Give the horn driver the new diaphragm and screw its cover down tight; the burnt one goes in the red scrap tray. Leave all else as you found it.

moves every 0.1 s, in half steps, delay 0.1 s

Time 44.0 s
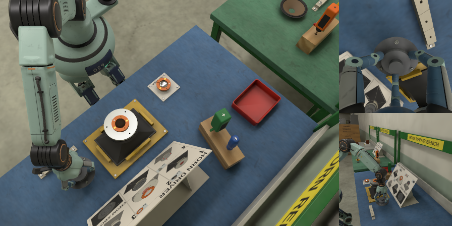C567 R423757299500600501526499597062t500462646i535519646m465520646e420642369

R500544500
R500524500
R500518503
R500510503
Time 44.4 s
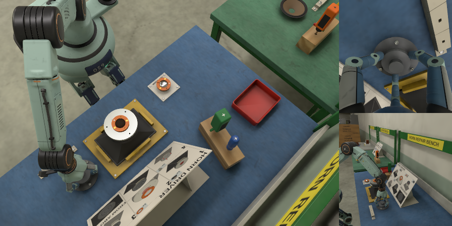C567 R423765299500600500526500596062t500462646i535519646m465520646e420646366

R500502500
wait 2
Rt500507499i489495498m511495498
Rt500499500i499500500m501500500
R500502500t500498500i502501500m498501500
Rt500496500i503502500m497502500
Rt500493500i505503500m495503500
Rt500493500i506504500m495503500
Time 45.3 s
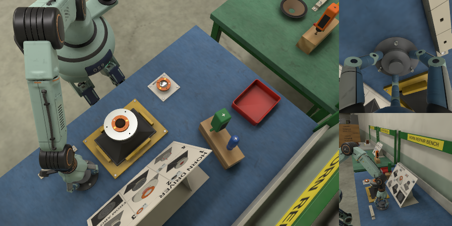C567 R423765299500600500526500596068t500459646i537521646m462521646e420646366

R500500500i506504500m497502500
Rm499501500
R500486500t500498501i504503501
R500460500i501501501
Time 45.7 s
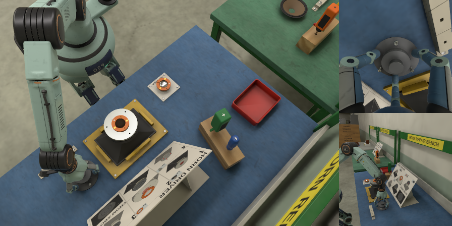C567 R423765299500600500526500596079t500453646i543525646m459523646e420645366

R502434504t500500501i498499500
R509416509t500501500
R512406514i497498500
R514402515
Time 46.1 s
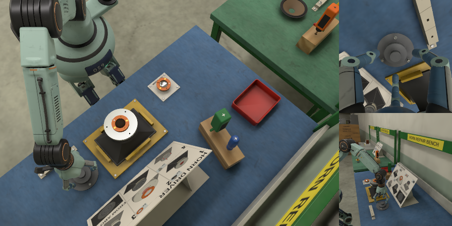C567 R424749300500600500526500596079t500453647i542524646m459524646e420636374

R517404517
R522402521
R532414534
R547434547
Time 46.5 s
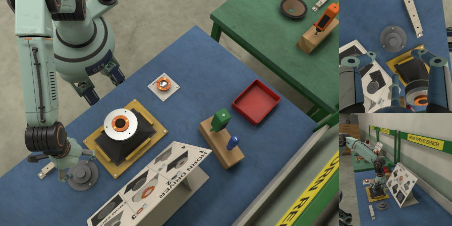C567 R428728304500600499526501596078t500453647i541523647m459524646e421627385

R558456560
R567480568
R571496572
R573502573
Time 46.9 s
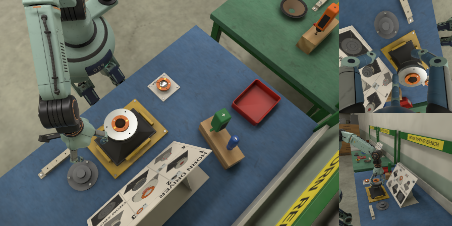C567 R442720318500600499526501596078t500453647i541523647m459524646e425620398

R570502571
R569502572
R553508556
R532520531
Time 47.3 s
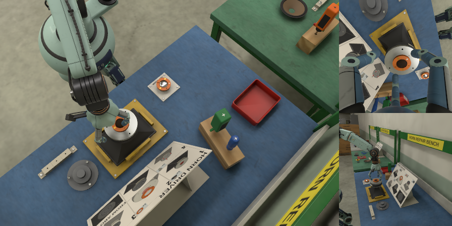C567 R457721334500600499526501597078t500453647i541523647m459524646e427617406

R513524512
hold
hold
R500500500
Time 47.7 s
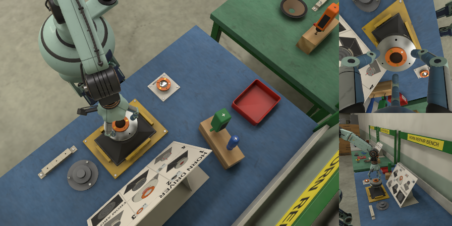C567 R460724337500600500526500596078t500453647i541523647m459524646e428617406

hold
hold
hold
hold
R501506498500486500500t500503500i497498500m503498500
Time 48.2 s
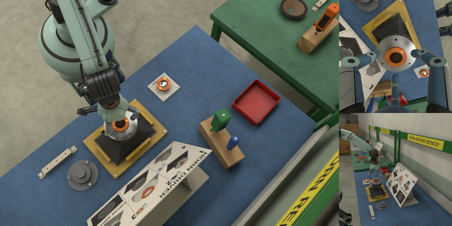C567 R460724337500600500526500596078t500453647i541523647m459524646e428617406

R502512497500472500500t500506499i492495499m508496499
R504516495500466500500t500502500i497498500m503499500
R502516497500468500500t500506499i493496499m507496499
R501516498500480500500t500499500i503502500m498501501
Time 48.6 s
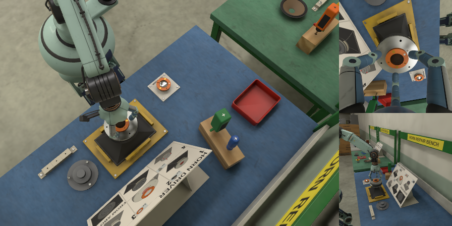C567 R460727336500600500503500600067t500457646i535520646m464521646e429618404

R500516500
R500514500
R500510500
R500506500
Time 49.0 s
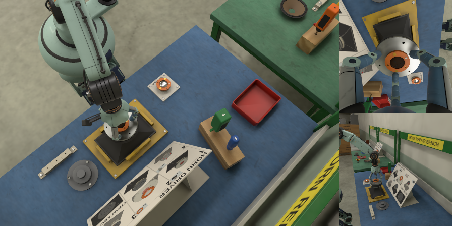C567 R460730336500600500501500600071t500456646i538522646m463522646e430619402

Rt500505500i495497500m505497500
Rt500512500i490494500m510494500
hold
Rt500511500i490495500m510494500
Rt500499500i499500500m502499500
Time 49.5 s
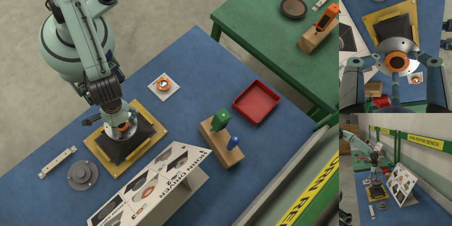C567 R460730336500600500501500600056t500467646i533518646m468518647e430619402

Rt500501499i494497498m506497498
Rt500502498i492496497m508495497
Ri492496498
Rt500505499i491495498m510495498
hold
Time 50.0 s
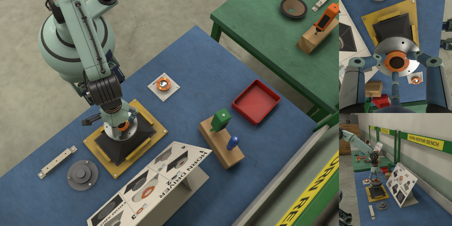C567 R460730336500600500501500600053t500469646i532518646m468518646e430619402

hold
R500502500
R499500502
R499494502
R500488500
R500482500
R500478500
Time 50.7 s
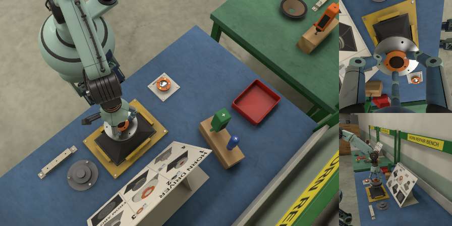C567 R460728336500600500501500600053t500468646i532517646m469517646e429618404

R500484500
hold
hold
Ri490497498
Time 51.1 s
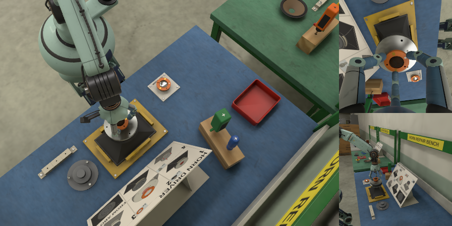C567 R460726336500600500501500600053t500468646i532517646m469517646e429618405

R506498502500502500500
R541490512500510500500
R580482523500518500500
R598486529500522500500
R602494530500524500500
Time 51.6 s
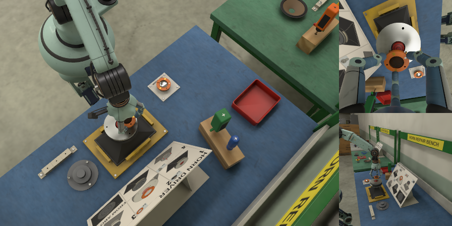C567 R472723340500600500510500599053t500468646i531518646m468517647e433619406

R604498531501524498500
R604500531501522498500
R602500530501520498500
R602500530501520498500
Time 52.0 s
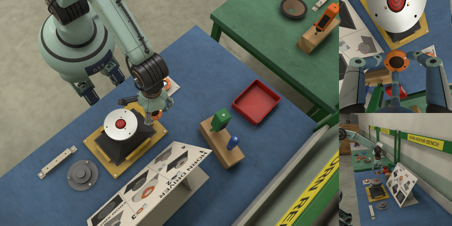C567 R494723347499600500528500596053t500468646i531518646m468517647e442623404

R602500530500522497500
R602500530501522496500
R602500530502522494500
R602502530500522493500
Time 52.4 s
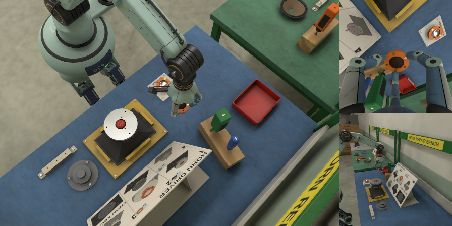C567 R517723354500600500543500590053t500468646i531518646m468517647e453629403

R601500531498522489500
R601500531498522486500
R602500530499522484500i491496498m510497497
R602500530500520483500
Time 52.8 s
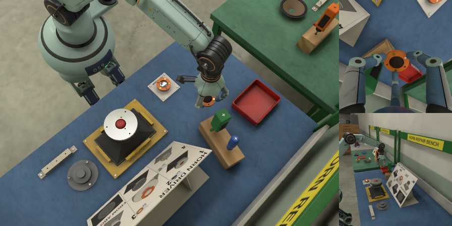C567 R539723361507600498558497582053t500468646i531518646m468517647e464636404

R599500530499520482500
R599500530497522483500
R599500530497522483500
R602502530499522482500
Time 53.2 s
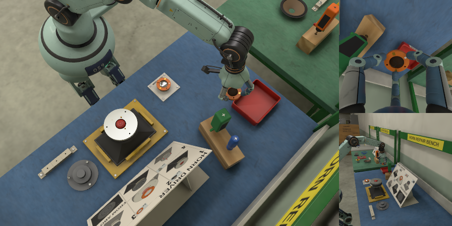C567 R562723368518598495570491571053t500468646i532517646m469518646e474645406

R599512527499522482500
R592526527499522484500
R575546523501522488500
R560564516501522491500
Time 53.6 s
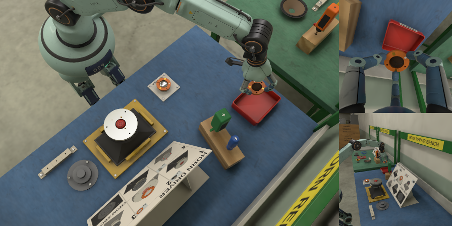C567 R583727374528596490579483558053t500468646i532517646m469518646e485659409

R543578509505518494500
R526582504505516496500
R515576503504512498500
R509562501503508500500
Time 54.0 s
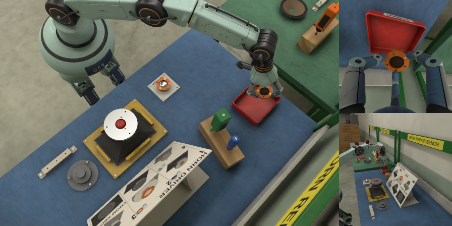C567 R591744376529595490586479546053t500468646i532517646m469518646e491672409

R504536501501504498500
hold
hold
R500500500
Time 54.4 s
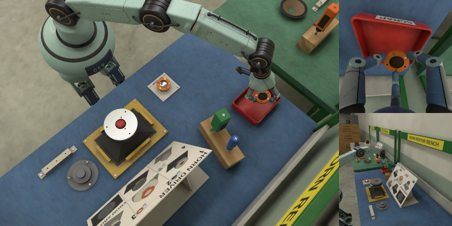C567 R592750376529595490587478544053t500468646i532517646m469518646e491675409

hold
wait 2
R504518498
R508538496500500497500
R506550495
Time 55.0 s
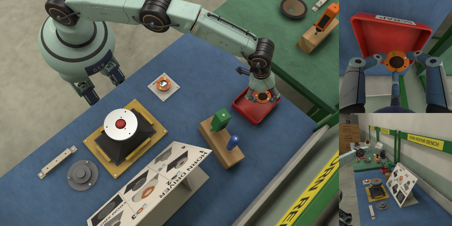C567 R592753376530595490587478544053t500468646i532517646m469518646e492678409

R502546497
R500540500
R500526500t500503499i492498499m507497499
R500514500t500501500i497499500m502499500
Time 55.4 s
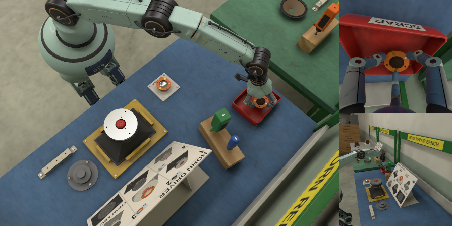C567 R593762376530595490587477544053t500468646i532517646m469518646e493682408

R500504500t500499500i501500500m499501500
Rt500497500i503501500m498501500
Rt500495500i504502500m496502500
hold
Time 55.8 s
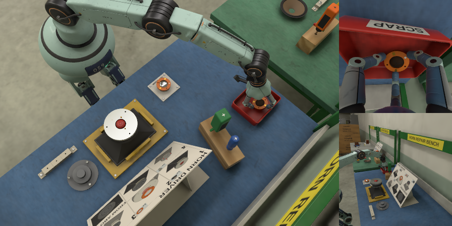C567 R593763376531595489587477544057t500466646i534518647m467519647e493682408

Rt500495500i501501500m498501500
Rt500496500i500501500
hold
hold
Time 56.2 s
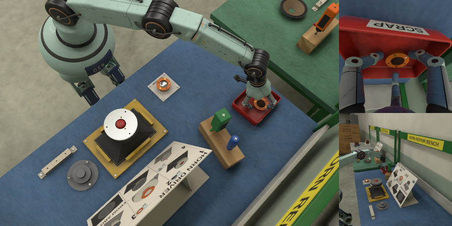C567 R593763376531595489587477544065t500460646i536520647m465520647e493682408

hold
R500478500t500499501
R500452500t500493501i505503500m495503500
R497430500500502500500
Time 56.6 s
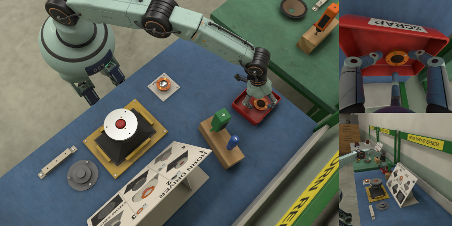C567 R593758376531595489587477544067t500458647i536520647m464520647e493679408

R494416501501506498500t500495500m495503500
R489406502505518496500i502502500
R479400505511530495500
R467406508512536497500
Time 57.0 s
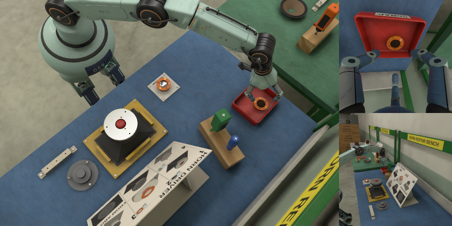C567 R590738376532594489591473531077t500453647i540523647m460523647e488666410

R454412509513542502500
R433434513514546508500
R417454516516548512500
R405474518517546517500
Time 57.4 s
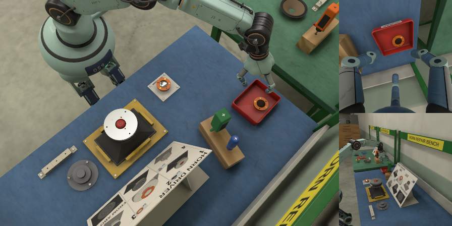C567 R576723379525596489597475496077t500453647i540523647m459523647e479648412

R400488519517546520500
R400498519516544519500
R400500519514542518500
R398502517512542514500
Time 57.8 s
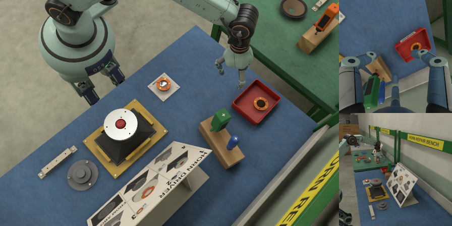C567 R554721383509599494592489462077t500453647i540523647m459523647e468636414

R398502517511544513500
R397502519509544511500
R398502517507542508500
R398502517505542506500
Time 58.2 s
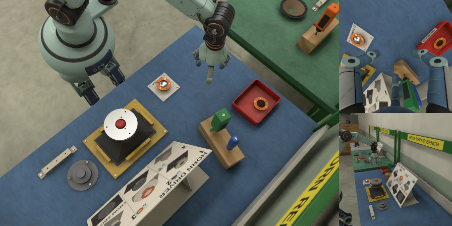C567 R531721387502600499575498434077t500453647i540523647m459523647e455625416

R399504520505544504500
R401512520502544501500
R407520516500544503500
R417536516500544503500
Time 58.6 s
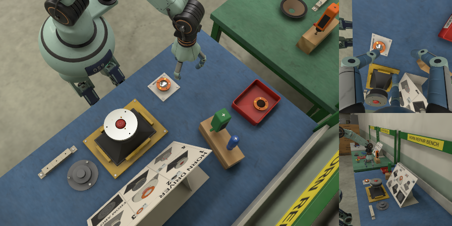C567 R510724391501600500549499413077t500453647i540523647m459523647e440616421

R431554514502544501500
R449568510502540501500
R466576505500536500500
R478582504500532500500
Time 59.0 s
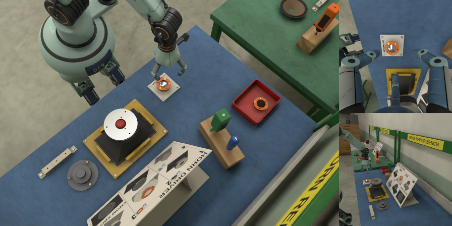C567 R498738393501600500520500402077t500453647i540523647m459523647e439616420

R483582503500528500500
R489566502500520500500
R494546501500510500500
R497524500
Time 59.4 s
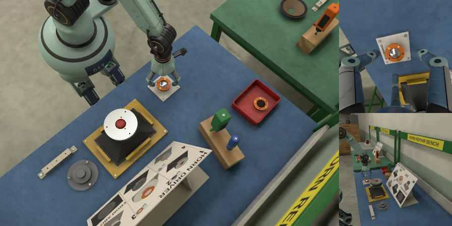C567 R495753393500600500504500400077t500453647i540523647m459523647e446620416

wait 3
R500500500
hold
hold
R500510503t500503500i497498500m503498500
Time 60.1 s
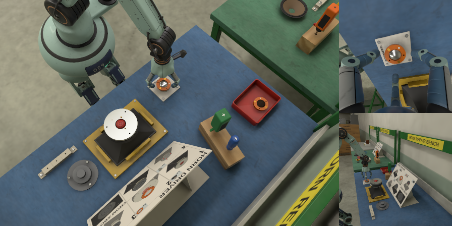C567 R495753393500600500504500400077t500453647i540523647m459523647e447621415

R501520506t500507499i492495499m508496499
R502524504500498500500t500502500i497498500m503499500
R502522504t500501500m501500500
R500520503t500498500i503502500m498501500
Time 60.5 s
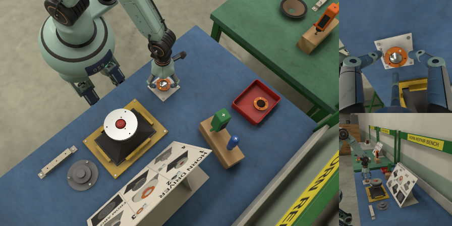C567 R495758394500600500505500400068t500457647i536521646m464521646e450623414

R499518502i502501500m498501500
R500516500
R500510500
R500504500
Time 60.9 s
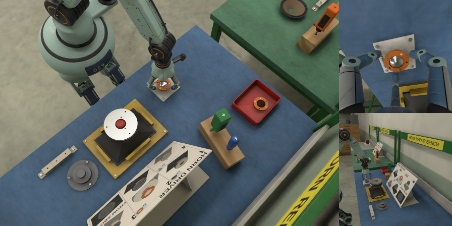C567 R495761394500600500505500400071t500456646i538522646m462522646e452624413

R500502500
Rt500506500i495497500m505497500
Rt500512500i490494500m510494500
Rt500512500i490494500m510494500
Rt500511500i490494500m510494500
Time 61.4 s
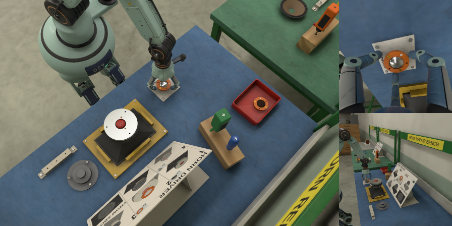C567 R495762394500600500505500400058t500464646i532519647m468519646e453625413

Rt500500499i497499499m502499499
Rt500503498i493496497m507496497
Ri492496497
hold
hold
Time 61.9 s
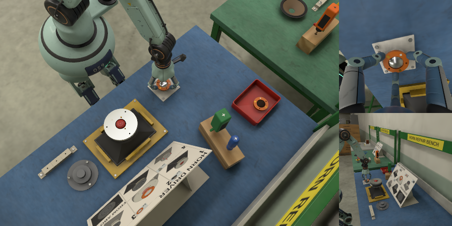C567 R495762394500600500505500400054t500466646i531517646m469517646e453625413

R499484502
R499468502500496500500
R497444498500482500500t500504499
R494426491500466500500m507497499
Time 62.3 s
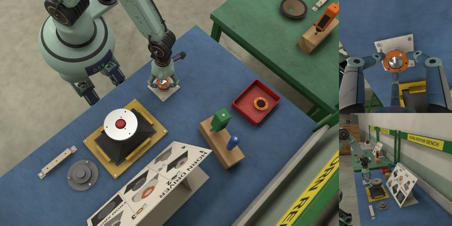C567 R495755394500600500511500401054t500466646i531517646m469517646e448621415

R492414487499450502500
R491414486499442502500
R490416483500438500500
R488420479502436501500
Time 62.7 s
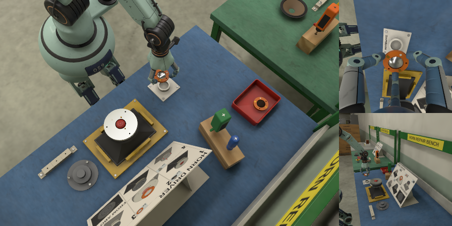C567 R493736391501600500550499414054t500466646i531517646m469517646e435614421

R484430471499436502500
R479446465499436502500
R475462457499436502500
R469472450499438502500
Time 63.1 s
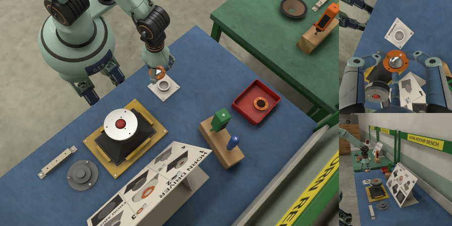C567 R488723384501600500585499448054t500466646i531517646m469517646e427612424

R465484442499438502500
R462494437499436502500
R459498433499436502500
R458500432499436502500
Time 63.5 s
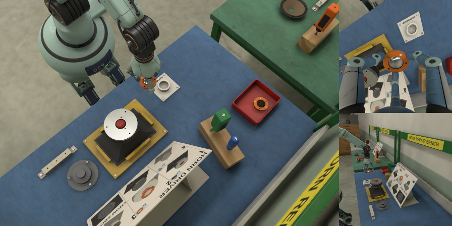C567 R480721370501600501600499493054t500466646i531517646m469517646e426612422

R459502433499436502500
R459500433497436500500
R458500432497436500500
R458500432499436502500
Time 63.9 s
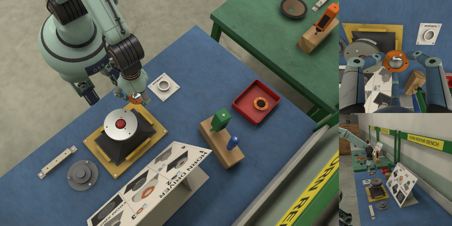C567 R471721355501600501592499540054t500466646i531517646m469517646e427614416

R459502433498436503500
R461504435496436502500
R462510440497438500500
R468518449499446502500
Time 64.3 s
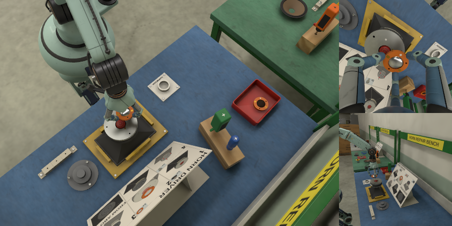C567 R462722341500600500563499578054t500466646i531517646m469517646e428616409

R481524469499466502500
R495524489
R500514500
Ri493496498m508498498
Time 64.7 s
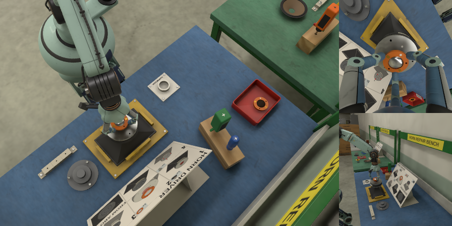C567 R460727337500600500550500586054t500466646i531517646m469517646e429618404

R500500500500500500500
hold
hold
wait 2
R500504500
